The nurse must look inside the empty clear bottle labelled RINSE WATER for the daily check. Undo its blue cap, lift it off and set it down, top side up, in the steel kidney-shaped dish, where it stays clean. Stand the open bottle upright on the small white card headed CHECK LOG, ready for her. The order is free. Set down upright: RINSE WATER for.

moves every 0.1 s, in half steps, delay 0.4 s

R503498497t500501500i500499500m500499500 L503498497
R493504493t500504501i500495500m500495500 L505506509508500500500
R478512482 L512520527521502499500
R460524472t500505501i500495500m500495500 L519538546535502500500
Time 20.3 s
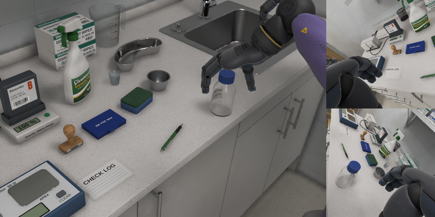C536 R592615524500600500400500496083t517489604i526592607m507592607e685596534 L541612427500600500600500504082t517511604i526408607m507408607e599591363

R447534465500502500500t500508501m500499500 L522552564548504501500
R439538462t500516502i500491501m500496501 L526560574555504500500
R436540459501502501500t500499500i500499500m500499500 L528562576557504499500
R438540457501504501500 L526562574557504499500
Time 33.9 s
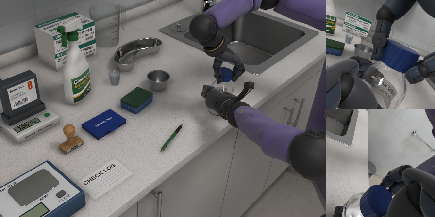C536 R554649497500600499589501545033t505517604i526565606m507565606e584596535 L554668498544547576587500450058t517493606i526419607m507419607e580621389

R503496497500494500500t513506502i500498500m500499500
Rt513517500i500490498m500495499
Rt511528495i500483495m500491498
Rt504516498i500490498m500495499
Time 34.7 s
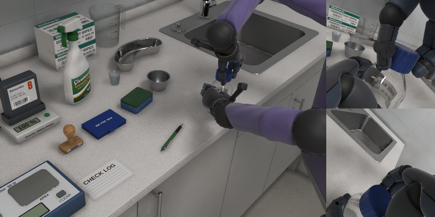C536 R554649497500600500564500577035t508514605i526565606m507565606e585588532 L554668498553547570580499440058t516493606i526419607m507419607e581616395

Rt507493501
Rt511494502
Rt508498501
R501496501500508500500t504497501i500505500m500505500 L504498499501498501500
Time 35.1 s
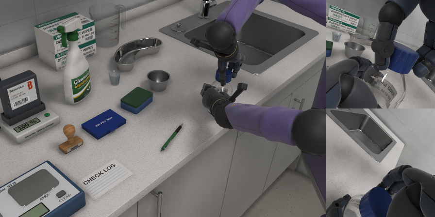C536 R554649497500600500564500577048t506508604i526571606m507571606e585588532 L554668498553547570580500440058t516493606i526419607m507419607e581616395

R498496504500528500500 L503498497500494500500
R498496504501552501500e497502497 L504498496500488500500
R500496500501578501500 L504498496500482500500
R501496499504596502500 L506498497500478500500
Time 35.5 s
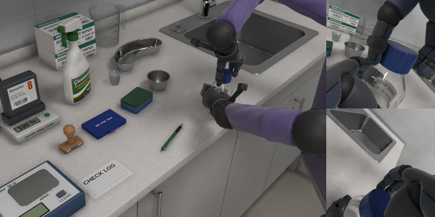C536 R554649498500600500566500575059t516502605i526576606m507576606e585588532 L554668498552547571580500441058t516493606i526419607m507419607e581617394

R503496497507602502500e505512514 L506498497500478500500
R503496497510604502500 L506498497500478500500t502454488
R503496497514604500500e518504525 L506498497500478500500
R503496497516602496500 L506498497500478500500
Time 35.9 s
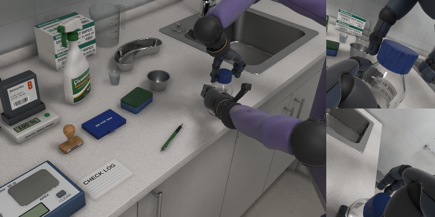C536 R553649498500600501596500530064t516500606i526579606m507579606e585590534 L554668498543547577587500451058t516493606i526419607m507419607e579622388

R500494497517602492500 L506498497500478500500
R500496497516602488500 L506498497500478500500
R499498499513604485500e534526542 L506498497501478499500
R499498499510604482500 L506496497501478499500
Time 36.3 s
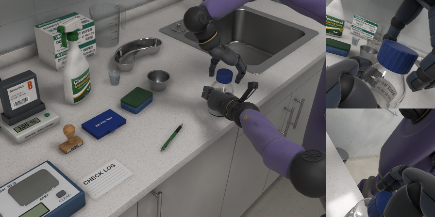C536 R553649498505600509588500453064t516500606i526580606m507580606e589591540 L554668498530547583594500466058t516493606i526419607m507419607e582637383

R500498500508602479500 L504496499500476500500
R501496501503602480500 L504496499500476500500e519518515
R503498503499602482500e571522551 L506496497500478500500e511504514
R504498504495600483500 L506496497500478500500e507500516
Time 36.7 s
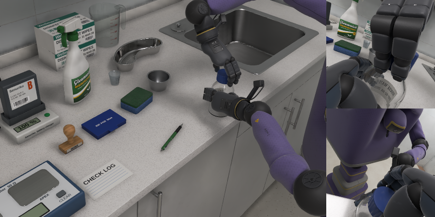C536 R553649499524597507529500404064t516500606i526580606m507580606e597596549 L554668498515547587598500483058t516493606i526419607m507419607e587648383

R506500503493596487500 L506496500501480499500
R506498500495590491500 L504496499500482500500
R506496500495576494500 L503496497500484500500
R506496497497566497500 L504496499501486501500t503454488
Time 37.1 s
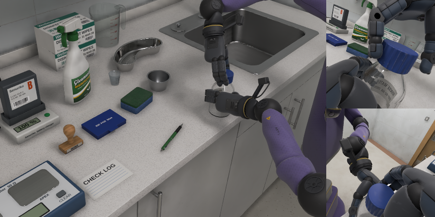C536 R553648499534592483454500411064t516500606i526580606m507580606e612599560 L554668498500547588600500500058t516493606i526419607m507419607e590651386

R506498497497562497500 L504496499501486501500
R506496497499558499500 L503496497500486500500
R506498497500556500500 L504496499500488500500
R506496497500548500500 L504496499500490500500
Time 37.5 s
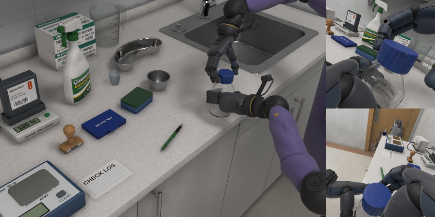C536 R553649499521590462412500452064t516500606i526580606m507580606e628604566 L554668498488547588599500513058t516493606i526419607m507419607e593653389

R504496499500526500500
R501496499500508500500
hold
hold
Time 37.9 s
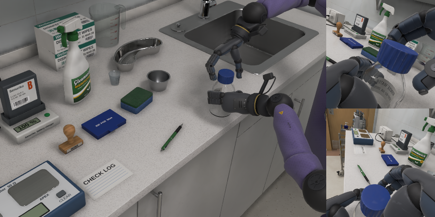C536 R554648499504589455400500491064t516500606i526580606m507580606e635608568 L554668498480547586597500522058t516493606i526419607m507419607e596655392

hold
hold
R503498497 L504494496
L504492496
R504498496
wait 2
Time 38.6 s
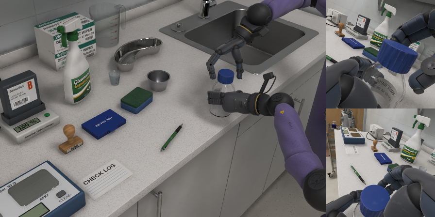C536 R554648499503589455400500494064t516500606i526580606m507580606e635608568 L554668498480547586597500523058t516493606i526419607m507419607e596655392

R500492489t501504500i500496500m500496500
R499488482t501510500i500490500m500490500
Rt500511500i500488500m500488500
Rt500510500i500489500m500489500
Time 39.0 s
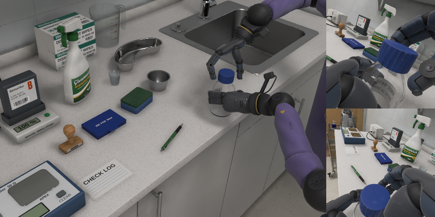C536 R554649499503589455400500494064t516500606i526580606m507580606e635608568 L554667498480547586597500523058t516493606i526419607m507419607e596655392

R503496497t500508500i500495500m500495500
Rt500498500i500499500m500499500
Rt501516498i500488497m500494499
Rt503535490i500475492m500486497
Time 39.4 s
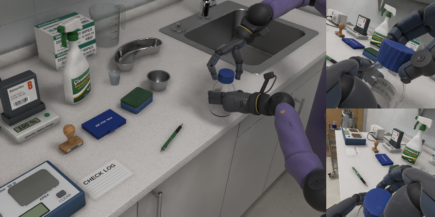C536 R553647497503589455400500494045t517509606i526570606m507570606e633607568 L554667498480547586597500523058t516493606i526419607m507419607e596655392

Rt505548480i500467485m500481495
R503498497500498500500m500482494
R501498499500488500500t506548478i500465483m500478493 L503496497500504500500
R500498497500474500500t506547478 L503496497500508500500e488490490
R500496497500458500500t505543481i500467485m500480494 L503494497500514500500e478482485
R499496499500448500500t503539485i500471488m500483495 L502496496500518500500
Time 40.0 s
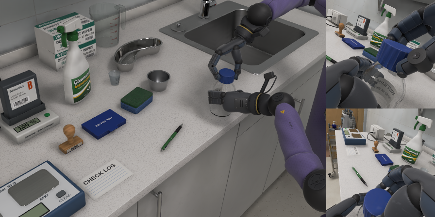C536 R553647497503589455400500494038t516513606i526567606m507567606e633607567 L554667498480547586597500523058t516493606i526419607m507419607e596655392

R499498499500444500500t502532490i500476492m500486497 L500496497500518500500
R499498499500438500500t501526493i500480494m500488497e450500484 L502496496500520500500e481482482
R499496496499430501500t501519496i500485496m500491498 L502496496500522500500
R499496493497422500500t500517497i500486497m500492499 L502498496500524500500
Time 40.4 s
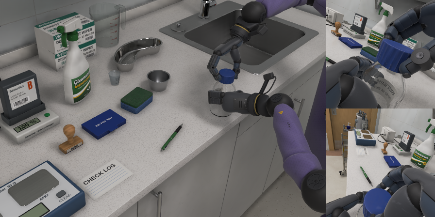C536 R553647497514589457404501471038t517513606i526566606m507566606e629605567 L555667498487547587599500515058t517493606i526419607m507419607e592652389

R499494493500414500500t501524495i500482495m500489498 L500496494501528501500
R499494493500410500500t502534491i500476492m500486497 L500496494501528501500
R500496494500410500500t503541486i500472489m500484496 L500496494500528500500
R503496494500408500500t504544483i500470487m500482495 L502496496500530500500e471444492
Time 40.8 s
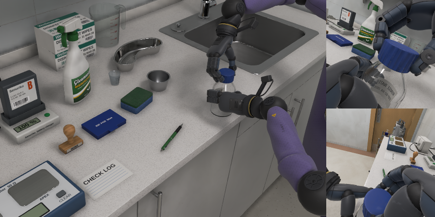C536 R553647497532589468429501429039t517512605i526566606m507567606e616604562 L555667498501547588600499500058t517493606i526419607m507419607e589649385

R503494494500408500500t504543483 L502496496500530503500
R503494494500410500500t504542484m500483495e426492424 L500496494500528503500
R504496496500410500500t503539486i500472489 L502498493500528500500
R504494496501410501500t503536488i500474490m500485496e448490431 L502498496500528500500
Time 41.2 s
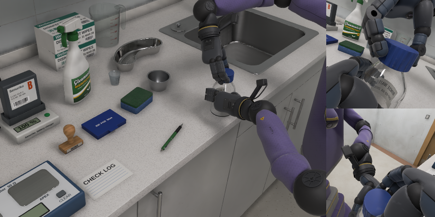C536 R552647496545589495489500401038t517512606i526566607m507566607e597604550 L555667498520547586598499478058t518493606i526419607m507419607e583641382

R506494497503410500500t502532491i500477492m500486497 L502498496501528501500
R506492497503416500500t502529492i500479493m500488497e468470443 L500496494501526501500
R507490496500428500500t502527493i500480493e480448450 L500494494499524501500e505466534
R507486499500448500500t502526494i500481494m500489497e487452463 L502494496499518501500
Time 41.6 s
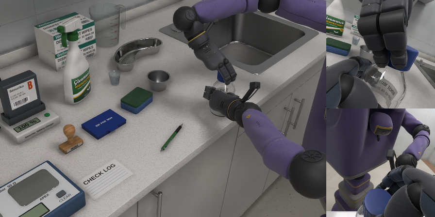C536 R552647496538589524555499416038t516513606i526566607m507566607e584603535 L555667497538547580591500458058t518493606i526419607m507419607e579626384

R506486500501476501500e495470480
R503490500501494501500t503528493i500479493m500488497
Rt503531492i500478493m500487497
Rt503534490i500476491m500486496
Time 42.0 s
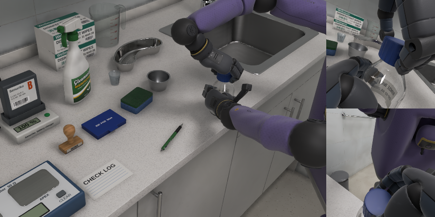C536 R553646495519589541592499460038t516512606i526566607m507566607e579595525 L555667497552547571581499441058t518493606i526419607m507419607e580618391

Rt504536489i500474490m500485496
hold
R504488499t502521496i500485496m500491498 L504494496
R503472500t500502500i500499500m500499500e503480494 L503490497
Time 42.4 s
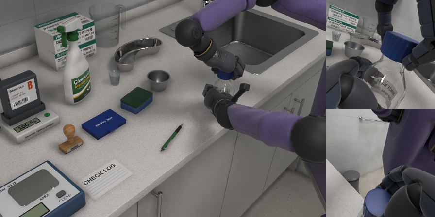C536 R553645496516589543594500466038t516512606i526566607m507566607e579593525 L555667497553547570580499440058t518493606i526419607m507419607e580618391

R500460500500512500500t500501500i500499500m500499500e505466490 L503482497t499455487i500536491
R496454501501536501500t500501500i500499500m500499500 L503474497
R486454511501560501500t501510499i500496499m500498499 L497466491501496501500e492490486
R468460530500580500500t502520497i500490497m500494498 L491462484501488501500e487490471
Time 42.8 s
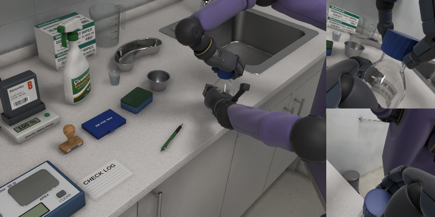C536 R553642496516589543594500466040t516511606i526567607m507567607e579591525 L555667497553547570580499440058t518493606i526419607m507419607e580617391

R453472544501590501500t503532492i500481494m500489497 L473466468500480500500e486490456
R448488549501592501500t504542485i500472489m500484496e505530523 L455478449500474500500e486500442
R449498551501592501500i500473490e506540530 L441488435501468501500
R450502552503592500500t504538487i500474490m500485496e510538531 L437494430500466500500
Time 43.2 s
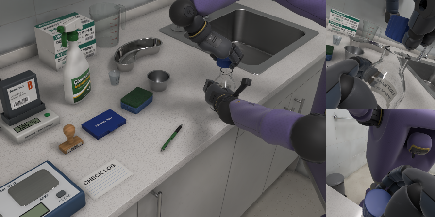C536 R549633499532589533572500431040t516512606i526567607m507567607e582588528 L554661495550547573582500443058t516493606i526419607m507419607e578614387

R450502552503592500500t503534490i500477493m500487497e515532533 L438496432500468500500e496528440
R450504552501592501500t503529492i500481494m500489497e523528539 L440498433500468500500e500538445
R452504551501592501500t502523495i500485496m500492498e533526546 L438500432500468500500e501534455
R453504552501592501500t501517497i500489498m500494499e541522549 L440496433500468500500e502526462
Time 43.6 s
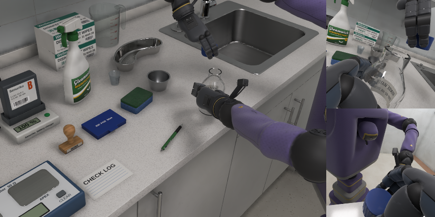C536 R537632510545589505510500400038t516513606i526567607m507567607e585594535 L541658483532547582593500464058t516493606i526419607m507419607e575615373

R455504551501592501500t501513498i500492498m500495499 L440496433500466500500e505524465
R455504548503592503500t501512499i500492499 L440496433501466501500e507522469
R456508547503592503500t501514498i500490498m500494499 L437496433501468501500
R456512544501592501500t502521496i500486496m500491498 L437496433500468500500t502455488
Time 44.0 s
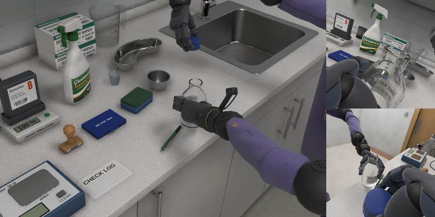C536 R525634521538589474443500418039t516513606i526567607m507567607e592599545 L526658469511547587599500487058t516493606i526419607m507419607e575623362

R459514541501588501500t503530492i500480494m500488497 L441498438500468500500
R464514534501578501500t503533491i500478493m500487497 L448496445500472500500
R468514530501572501500i500478493 L453496451500474500500
R471512527501566501500t503532491e499478496 L457494452501476501500e498504504
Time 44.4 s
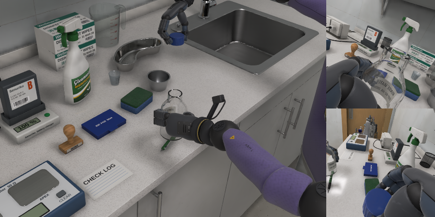C536 R514636532512589457403501475039t516512606i526567607m507567607e605600555 L511658455489547588599500513058t516493606i526419607m507419607e577627355

R472512526499562501500t503530492i500480494m500488497e489474488 L462498456500478500500e498500504
R474512525499558501500t502527493i500483495m500490498e481484485 L463496458500480500500e498500507
R474512525501560501500t502524495i500485496m500491498e474500484 L462496459500478500500e500502511
R472512526503564500500t502522495i500486496m500492498e465512481 L459494456500478500500e498498513
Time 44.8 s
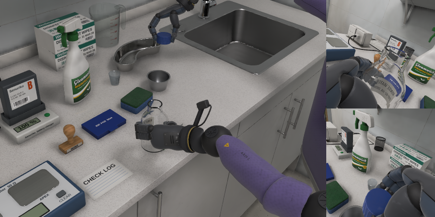C536 R505640540487590457404500529038t516513606i526567607m507567607e609597557 L500658443471547584595500533058t516493606i526419607m507419607e578629354

R470514526501564501500t501521496i500486497e455522473 L459496456500478500500e498500516
R465516530501572501500t501520496i500487497e440518457 L453496451500474500500e498500521
R458520534501584501500i500486497 L446498443500470500500e496498531
R455518534501578501500t502521496 L446496443500470503500
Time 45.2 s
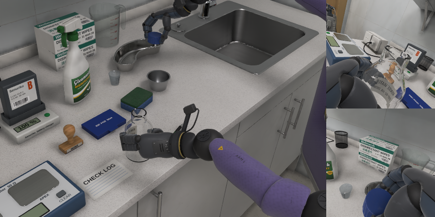C536 R498643546469589467427500568039t516513606i526567607m507567607e604596554 L490658434458547578588500547058t516493606i526419607m507419607e577629355

R459514533501558501500t502523495i500485496m500491498 L460500455499476501500
R474508525501534501500t502525494i500483495m500490498 L480502473500486500500
R493502510501514501500t502526494 L495496489
Ri500482495 L503494497500498500500
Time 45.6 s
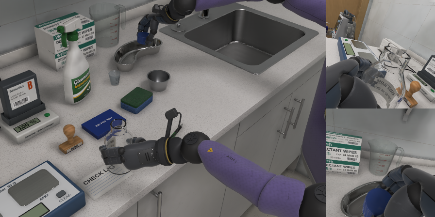C536 R488648554456589489475500597039t516513606i526567607m507567607e589599542 L477658423443547567576500565058t516493606i526419607m507419607e577629360

hold
Lt503455488
Ri500483495
hold
